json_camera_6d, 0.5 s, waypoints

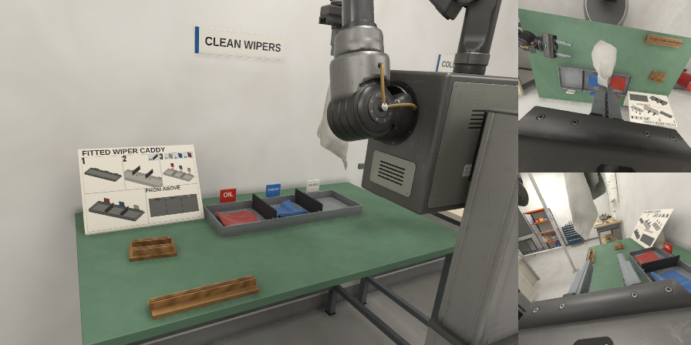R 376 -14 1245, -92 8 -38, -39 -30 87, 45. L 228 -360 1057, -6 96 29, -92 5 -38, 2. Base. Camera 583, 6 -96 -28
{"right": {"position": [0.376, -0.014, 1.245], "rotation": [0.044, -0.951, -0.307, -0.387, -0.299, 0.872], "gripper": 0.045}, "left": {"position": [0.228, -0.360, 1.057], "rotation": [0.378, 0.289, -0.880, -0.924, 0.051, -0.380], "gripper": 0.002}, "base": [0.000, 0.000, 0.000]}

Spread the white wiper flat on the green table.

{"right": {"position": [0.353, 0.014, 1.201], "rotation": [0.227, -0.910, -0.347, 0.017, -0.352, 0.936], "gripper": 0.042}, "left": {"position": [0.229, -0.360, 1.057], "rotation": [0.377, 0.290, -0.880, -0.924, 0.051, -0.379], "gripper": 0.000}, "base": [0.000, 0.000, 0.000]}
